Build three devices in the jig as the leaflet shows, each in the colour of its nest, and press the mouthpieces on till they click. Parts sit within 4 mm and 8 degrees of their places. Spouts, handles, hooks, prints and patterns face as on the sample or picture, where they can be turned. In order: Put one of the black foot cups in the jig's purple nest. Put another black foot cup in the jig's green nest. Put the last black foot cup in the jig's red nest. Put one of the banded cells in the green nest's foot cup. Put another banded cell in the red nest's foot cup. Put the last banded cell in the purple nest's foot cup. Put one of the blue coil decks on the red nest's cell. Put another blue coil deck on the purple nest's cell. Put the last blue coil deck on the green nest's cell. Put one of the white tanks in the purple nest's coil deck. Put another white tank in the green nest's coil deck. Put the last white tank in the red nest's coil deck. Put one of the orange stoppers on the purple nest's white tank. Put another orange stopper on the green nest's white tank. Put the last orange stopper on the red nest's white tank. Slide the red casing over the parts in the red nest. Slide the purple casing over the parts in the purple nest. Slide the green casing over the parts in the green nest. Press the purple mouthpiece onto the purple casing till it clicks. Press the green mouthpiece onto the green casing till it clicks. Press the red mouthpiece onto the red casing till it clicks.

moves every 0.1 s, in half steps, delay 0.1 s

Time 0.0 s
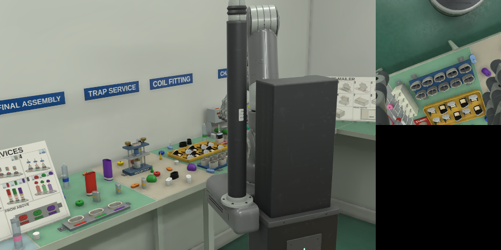C513 R553591673500600500405500469152t500408676i530590678m500590678r470590678e554497577

hold
R500496500
R500486500e500486500
R500470500e500470500
R500458500e500460500
R500450500e500458498
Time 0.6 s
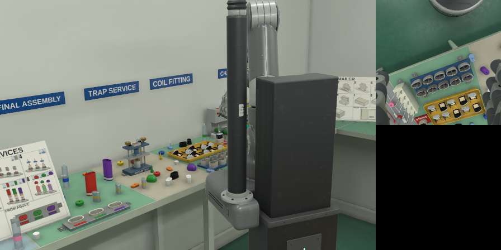C513 R553585673500600500405500469152t500408676i530590678m500590678r470590678e554492577

R500450500e500458498
R500458500e500460500
R500462500e500460500
R500462500e500460500
R500462500e500460500
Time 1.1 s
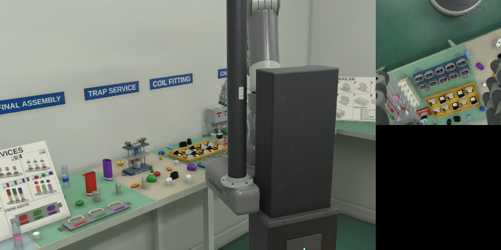C513 R553574673500600500405500469152t500408676i530590678m500590678r470590678e554483576

R500460500e500460500
R500462500e500460500
R500462500e500460500
R500462500e500460500
R500464500e500460500
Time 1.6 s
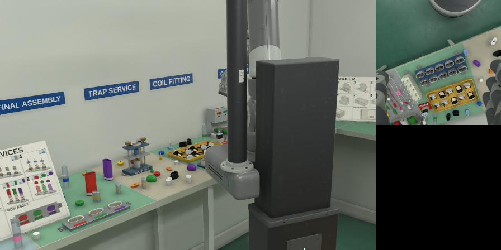C513 R553563673500600500405500469152t500408676i530590678m500590678r470590678e554472577

R500474500e500462502
hold
hold
hold
hold
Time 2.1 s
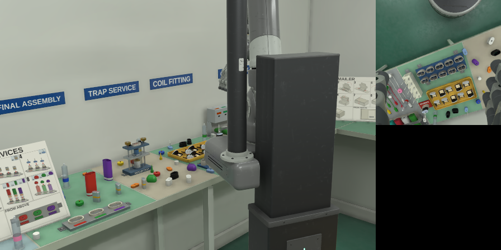C513 R553559673500600500405500469152t500408676i530590678m500590678r470590678e554465577

hold
R492506498500504500500t500503500i500497500m500497500r500497500
R482516496500506500500t500511500i500489500m500489500r500489500
R475524493500508500500t500511500i500489500m500489500r500489500
R471528492500510500500t500510499i500489499m500489499r500489499
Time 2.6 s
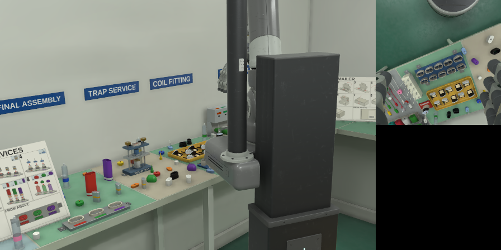C513 R550562672500600500404500473141t500416677i530580679m500580679r470580679e553465577

R467530491500512500500t500508499i500490499m500490499r500490499
R463534492500512500500t500507500i500489500m500489500r500489500
R461538492500512500500t500506500i500488500m500488500r500488500
R461538492500514500500t500507500i500488500m500488500r500488500
R461538490500514500500t500508500i500488500m500488500r500488500
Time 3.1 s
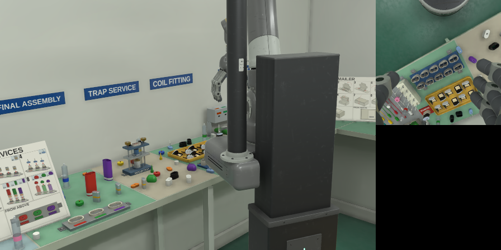C513 R541570670500600500401500483117t500426676i530566678m500566678r470566678e552465578

R461538490502514500500t500508499i500488500m500488500r500488500
R461538490502514502500t500509499i500488500m500488500r500488500
R461536490500514502500t500509500i500488500m500488500r500488500
R461538492500514500500t500510500i500488500m500488500r500488500
R461538492500514500500t500511500i500488500m500488500r500488500
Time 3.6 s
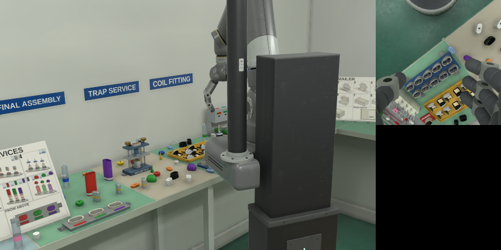C513 R530581667500600500400500497087t500437676i530548678m500548678r470548678e549466581

R461538490500512500500t500511500i500488500m500488500r500488500
R461536490502512500500t500511500i500488500m500488500r500488500
R461538492502514500500t500512500i500488500m500488500r500488500
R459538489500514502500t500512500i500495500m500495500r500495500
R461538490500514502500t500512500i500495500m500495500r500495500
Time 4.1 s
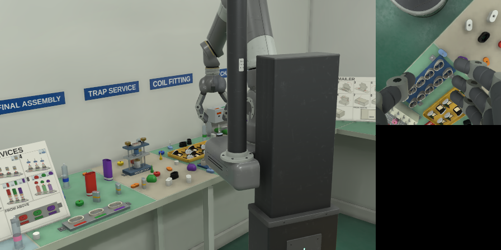C513 R519592665500600500401500510055t500452676i530530678m500530678r470530678e545468586

R461538490500514500500t500512500
R461538492500514500500t500512500
R459538491502514500500t500504499i500497499m500497499r500497499
R461538492502514500500t500515496i500491498m500491498r500491498
R461538490500514500500t500502500i500499500m500499500r500499500
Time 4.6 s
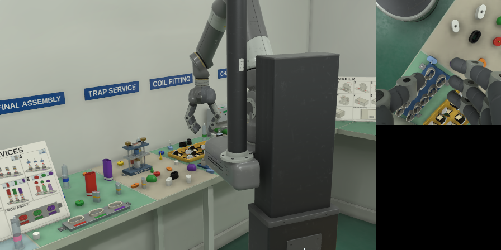C513 R507604662501600500403500525034t500468675i530525677m500525677r470525677e538471593

R461538490500514502500t500512497i500496499m500496499r500496499
R461538492502514502500t500499501i500504501m500504501r500504501
R461538490500514500500t500499501
R461538490500512500500i500504501m500504501r500504501
R461540492500512500500
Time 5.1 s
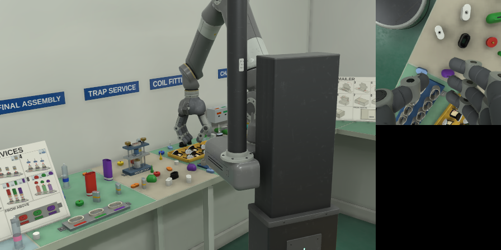C513 R496615659501600500407501538030t500472675i530526678m500526678r470526678e530476598

R463540490500514500500
R463540490502514502500
R463540490502514502500
R465540491500514500500
R465540493500514500500
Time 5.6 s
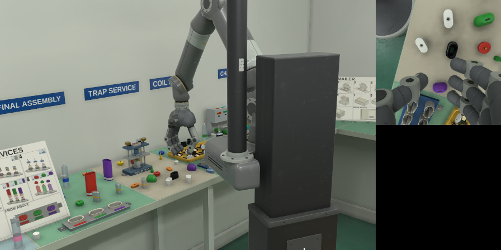C513 R487625657500600500413500549032t500471676i530527678m500527678r470527678e523480602

R465540493500514500500
R469540493502512500500
R475538493502512502500
R479534493500510502500
R488528498500506500500
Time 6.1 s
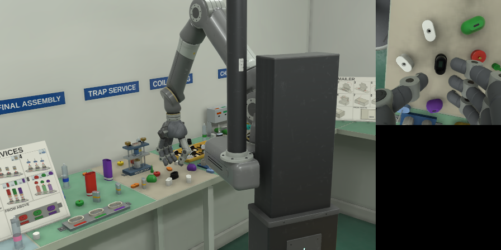C513 R478637655500600500420501560032t500471676i530527678m500527678r470527678e512488607

R496524499500504500500
R498512500
R500504500
hold
hold
R500516500
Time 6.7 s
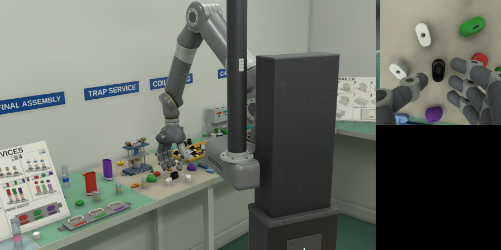C513 R477640655500600500421501561032t500471676i530527678m500527678r470527678e511491608

R498532500502500500500
R498536500
R500530500
R500516500
R500506500
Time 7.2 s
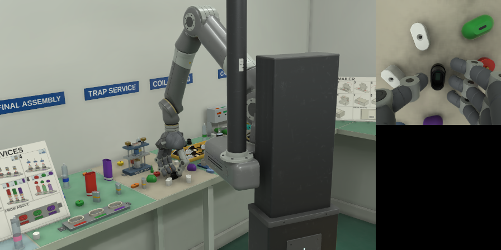C513 R477647655500600500421500561032t500471676i530527678m500527678r470527678e508495611

hold
hold
Rt500503500i500496500m500496500r500496500
Rt500504500i500495500m500495500r500495500
hold
Rt500504500i500495500m500495500r500495500
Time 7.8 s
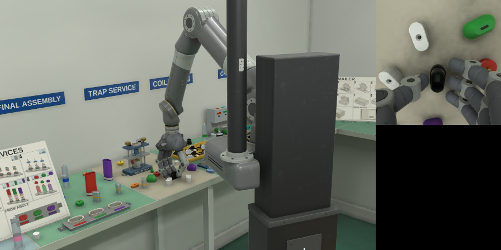C513 R477648655500600500421500561025t500474675i530523678m500523678r470523678e508495611

Rt500504500
Rt500501500i500499500m500499500r500499500
Rt500504499i500498499m500498499r500498499
Rt500505498i500498499m500497499r500498499
R500496500
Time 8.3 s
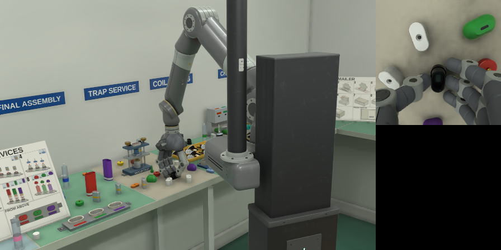C513 R477648655500600500421500561019t500478675i530519677m500520678r470519677e508495611

R500482500t500504499
R498464498m500496499
R489446483500502502500
R478438467500504502500i500499500r500499500e505460450
R463446445500504500500e492464439
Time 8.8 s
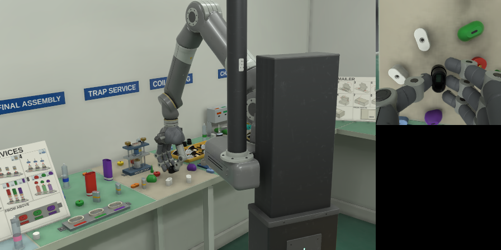C513 R475639652499600500422499562018t500479675i530518677m500521678r470518677e510490607

R449460430500504500500
R445476423500506500500
R443486420500506500500
R442494416500504500500m500495498
R442498416500504500500
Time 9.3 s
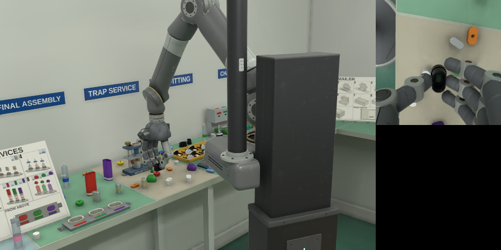C513 R460630630499600501425498566018t500479675i530517677m500521678r470517677e505483589

R442502418500504502500
R442504418500504502500m500495499
R442506418500504502500
R442508418502506502500
R442510418
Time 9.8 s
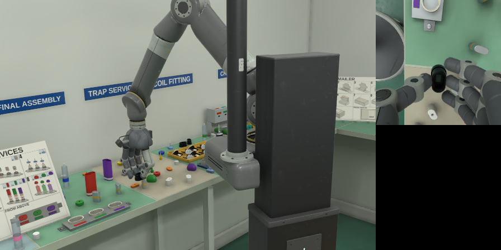C513 R445631610498600502428497569018t500479675i530517677m500521678r470517677e499483579

R444512419500504500500
R445516421500504502500
R448520426500504502500
R461526445502504502500
R476532466
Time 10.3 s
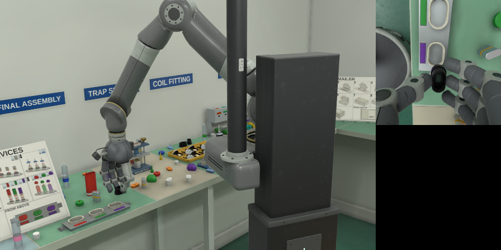C513 R429637587497600503431496572018t500479675i530517677m500521678r470517677e488490565

R489520485
R499506496500502500500
hold
hold
R495504495500500502500
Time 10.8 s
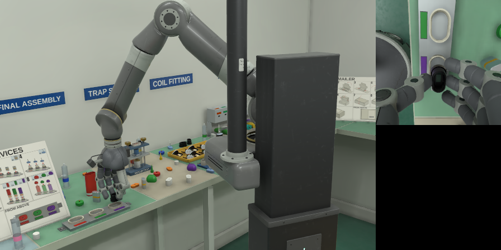C513 R428640585497600503432496573018t500479675i530517677m500521678r470517677e486491564

R494506491502498502500
R496510491502498502500
R499512496
R502514500
R500514502
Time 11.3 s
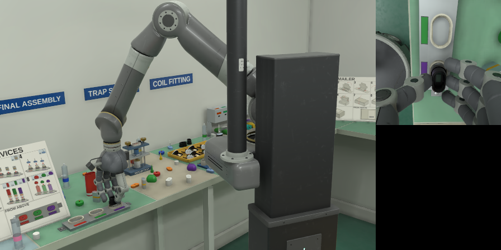C513 R427642584496600504431494572018t500479675i530517677m500521678r470517677e485493563

R500514500
R500512500
R500508500
R500504500
hold
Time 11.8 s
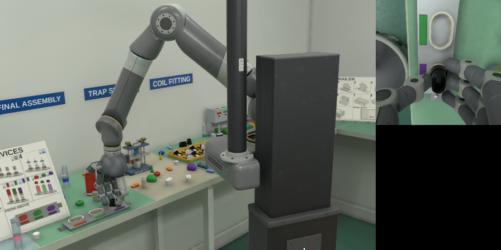C513 R427645584496600504431494573018t500479675i530517677m500520678r470517677e483495564

hold
Rt500501500m500497499
Rt500501500m500499500
Rt500498500i500502500m500502500r500502500
Rt500497500i500503500m500503500r500503500
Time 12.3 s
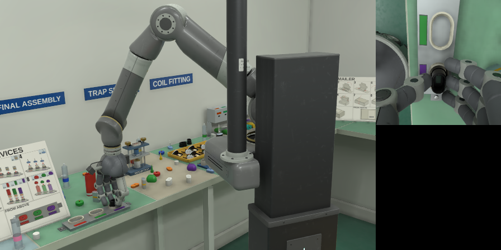C513 R427645584496600504431494572020t500478675i530518677m500521678r470518677e483495564

Rt500496500i500505500m500504500r500505500
Rt500496500i500505500m500504500r500505500
Ri500505501r500505501
Rt500497501
Ri500503501r500503501
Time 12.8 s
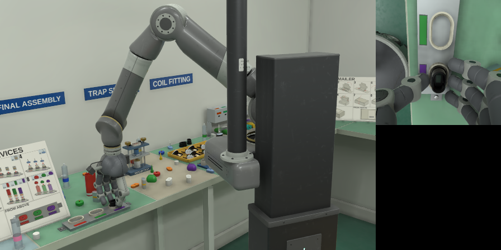C513 R427645584496600504431494572030t500473676i530525678m500526678r470525678e483495564

hold
Rt500499500
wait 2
R502474500t500496500i500504500m500504500r500504500
R503448503500498500500
R517428518500488500500
R533424536500478500500
